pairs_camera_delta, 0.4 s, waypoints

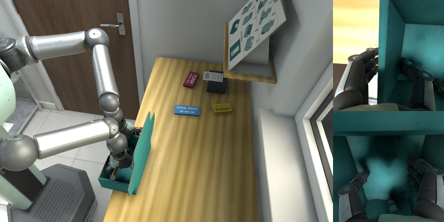R -191 272 1069, -2 65 76, -99 -13 9, 89, tips 0 -54 145, 23 52 147, 0 52 147, -23 52 147. L -164 152 1158, 23 58 78, -22 81 -54, 37, tips 0 35 145, 23 -20 146, 0 -20 146, -23 -17 146. Base. Camera 1810, 1 -65 -76

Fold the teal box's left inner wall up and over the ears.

R: position x=-2 y=+8 z=+9 rotation rx=-0.4 ry=+0.4 rz=-0.4 grip=-15 thumb thumb_x=+0 thumb_y=+5 thumb_z=+1 index index_x=+0 index_y=+0 index_z=+0 middle middle_x=+0 middle_y=-2 middle_z=+0 ring ring_x=+0 ring_y=-6 ring_z=+1 | L: position x=+2 y=-2 z=+2 rotation rx=-7.5 ry=-1.3 rz=+0.9 grip=-6 thumb thumb_x=+0 thumb_y=+0 thumb_z=+0 index index_x=+0 index_y=+6 index_z=+0 middle middle_x=+0 middle_y=+6 middle_z=+0 ring ring_x=+0 ring_y=+7 ring_z=+0
